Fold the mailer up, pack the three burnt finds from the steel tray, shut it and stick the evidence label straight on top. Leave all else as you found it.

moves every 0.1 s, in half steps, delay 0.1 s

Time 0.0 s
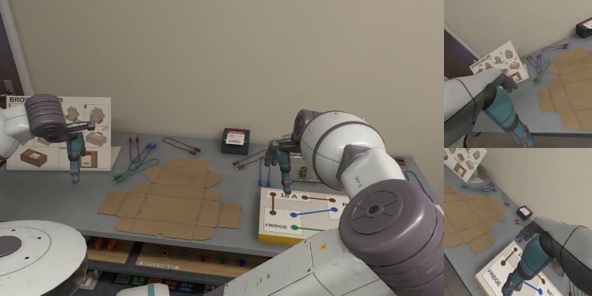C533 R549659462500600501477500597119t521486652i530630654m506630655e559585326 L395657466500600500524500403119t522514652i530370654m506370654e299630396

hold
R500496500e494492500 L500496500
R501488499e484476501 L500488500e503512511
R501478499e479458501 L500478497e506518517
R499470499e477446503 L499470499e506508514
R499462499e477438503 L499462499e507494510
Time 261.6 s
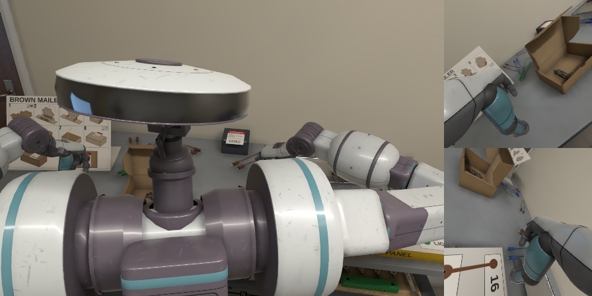C533 R558690506513597521430494572020t524530633i526586635m509554593e648632396 L385681482500600500472500404049t521490653i521395655m509446593e316634361

R619510545497544506500e511470477
R619512545497544506500e510474482
R620510547497544503500e507484487
R619512545496544504500
R620508547496544504500
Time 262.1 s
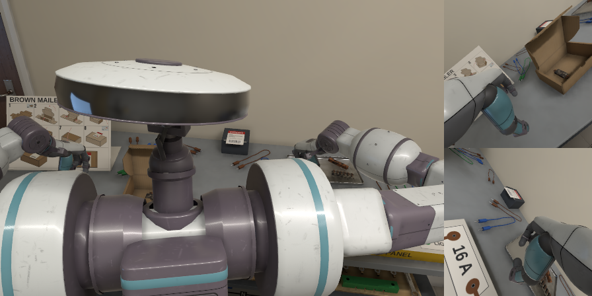C533 R593693519514599510469495595020t524530633i526586635m509554593e651625390 L385681482500600500472500404049t521490653i521395655m509446593e316634361

R622510545496544504500
R620510547497544503500
R619512545497544503500
R619512545496546504500
R620510547496546504500e484522533
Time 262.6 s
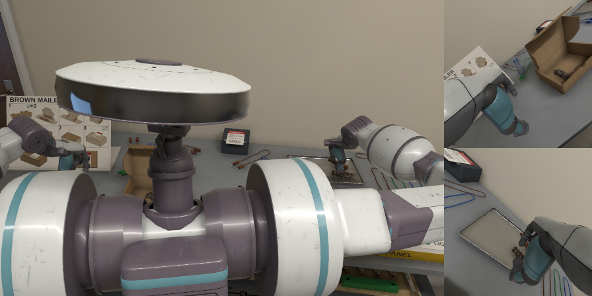C533 R623695529511599501506498600020t524530633i526586635m509554593e650627392 L385681482500600500472500404049t521490653i521395655m509446593e316634361

R612510544497542503500
R569506527500526500500
R521506510
R499500501500500497500
hold
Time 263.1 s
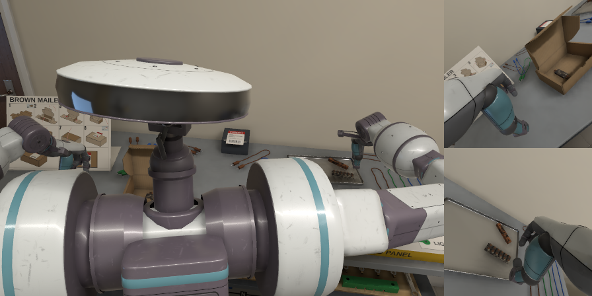C533 R642697536508600497530500595020t524530633i526586635m509554593e647632399 L385681482500600500472500404049t521490653i521395655m509446593e316634361

hold
hold
hold
R499500501
hold
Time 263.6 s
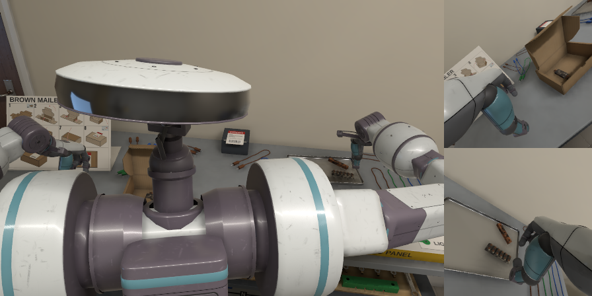C533 R642697536508600497530500595020t524530633i526586635m509554593e647632399 L385681482500600500472500404049t521490653i521395655m509446593e316634361

hold
hold
R486524506500502500500t500498500i499502500
R473546510500504500500t500497500i499503500
R466558511500504500500
R472550511503504500500
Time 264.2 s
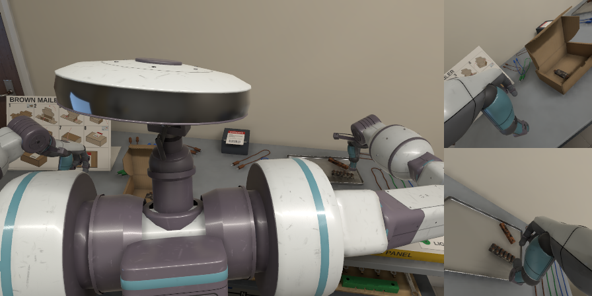C533 R638703537508600497532501595023t524528633i525588635m509554593e645637401 L385681482500600500472500404049t521490653i521395655m509446593e316634361

R479546507500504500500
R492538503500502500500
R496530501
R500524500
R500518500
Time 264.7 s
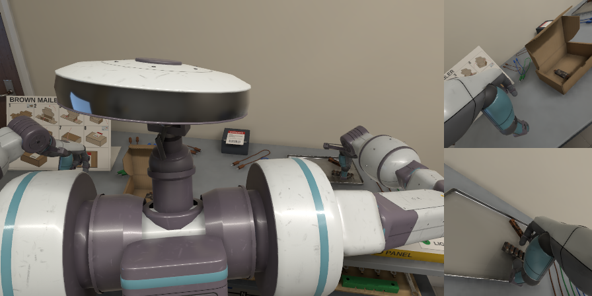C533 R634713539508600497533500594024t524527633i525589635m509554593e642641403 L385681482500600500472500404049t521490653i521395655m509446593e316634361

R500516500
R500510500
hold
hold
hold
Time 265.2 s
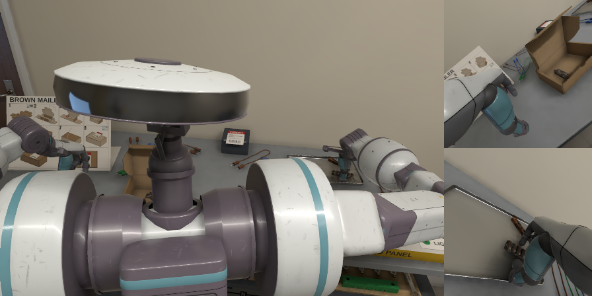C533 R634715539508600497534501594024t524527633i525589635m509554593e642642404 L385681482500600500472500404049t521490653i521395655m509446593e316634361

Rt500504500i500497500
R500508497t500505500i500495500
hold
Ri501495500
Rt500502500i500495500
Rt500502500i500495500
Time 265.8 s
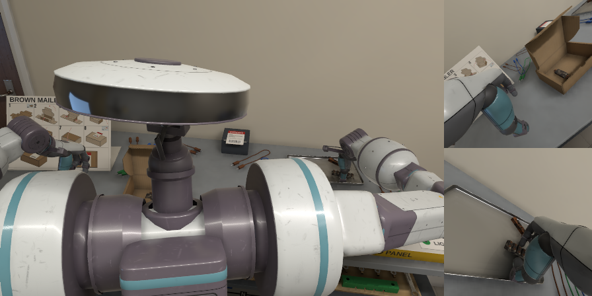C533 R634715539508600496534501594016t524532633i526583635m509554593e642642404 L385681482500600500472500404049t521490653i521395655m509446593e316634361

Rt500502500i500495500
Rt500503500i500496501
Rt500503500i500496501
Rt500504500i500496501
R500506500t500500499i500499500
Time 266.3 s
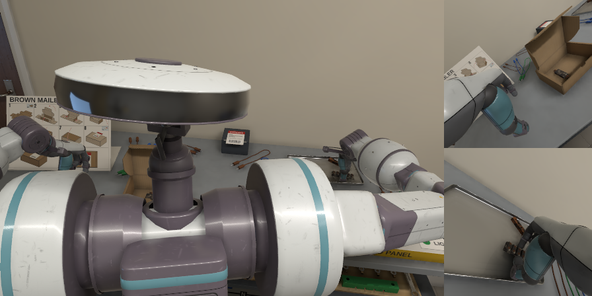C533 R634715539508600498534500594009t524536634i526576635m509554593e642642403 L385681482500600500472500404049t521490653i521395655m509446593e316634361

Rt500502499i500498499m500500499
Rt501504498i501496498m500499496
Rt501505498
R499502499t501506498i501494498m500500496
R499494499m500500496
R500486500t500506498m500500496
